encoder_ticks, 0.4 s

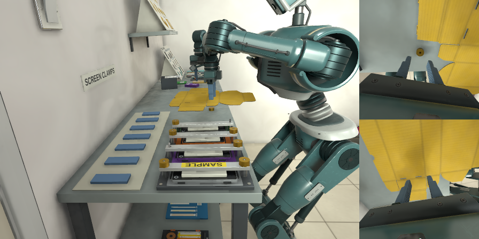R joints 108 81 -92 123 -79 102 140, 340 -346 121, -1 1 -100, -99 12 1, 41. L joints 107 -15 -99 85 -72 78 -105, 314 -166 69, -2 -1 -100, -36 -93 1, 41. Torso joints 295. Base. Camera 487 897 343, -1 -94 -34, -100 4 -7
3271,2974,1003,3450,1154,3205,3639,41,3261,1882,927,3017,1232,2941,856,41,295,0,0,2048

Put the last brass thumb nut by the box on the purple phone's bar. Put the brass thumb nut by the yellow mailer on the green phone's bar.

3259,3142,1037,3398,1106,3263,3468,41,3237,1873,903,3011,1210,2917,858,41,295,0,0,2048
